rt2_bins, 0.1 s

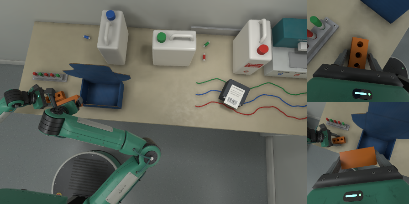R 557 -115 1082, 43 24 -87, 50 -86 1, 99. L 613 96 837, 25 -45 -86, -87 -50 1, 66. Base. Camera 454 -518 1883, 20 4 -98, 13 -99 -2

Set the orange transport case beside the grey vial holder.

0 128 128 128 128 128 128 58 128 128 132 128 128 128 103 128 128 128
